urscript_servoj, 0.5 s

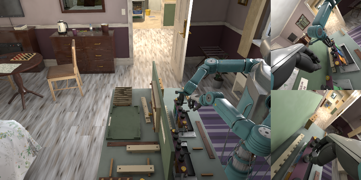R joints 89 6 -101 73 68 -105 149, 516 -91 198, 6 6 -100, 18 -98 -5, 20, tips 15 27 124, 21 62 125, 4 63 125. L joints 96 64 -87 124 82 -46 16, 440 151 340, 13 -15 -98, -63 75 -20, 5, tips 15 -37 125, 21 -57 126, 4 -57 125. Torso joints 416. Base. Camera 520 1109 1050, 24 -81 -54, -96 -28 -2
servoj([1.5473, 0.1041, -1.7603, 1.2809, 1.1796, -1.8347, 2.5922]) # right
rq_move(202) # right
set_thumb([0.015, 0.027, 0.124]) # right
set_index([0.021, 0.062, 0.125]) # right
set_middle([0.004, 0.063, 0.125]) # right
servoj([1.6674, 1.1115, -1.5266, 2.1711, 1.4282, -0.7977, 0.2732]) # left
rq_move(242) # left
set_thumb([0.015, -0.037, 0.125]) # left
set_index([0.021, -0.057, 0.126]) # left
set_middle([0.004, -0.057, 0.125]) # left
set_torso([0.416])
set_base([0.000, 0.000, 0.0000])

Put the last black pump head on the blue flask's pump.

servoj([1.5325, 0.0413, -1.7586, 1.1249, 1.2190, -1.8566, 2.4639]) # right
rq_move(242) # right
set_thumb([0.016, 0.046, 0.119]) # right
set_index([0.021, 0.052, 0.122]) # right
set_middle([0.004, 0.055, 0.122]) # right
servoj([1.6672, 1.1111, -1.5266, 2.1694, 1.4298, -0.7973, 0.2713]) # left
rq_move(244) # left
set_middle([0.004, -0.056, 0.125]) # left
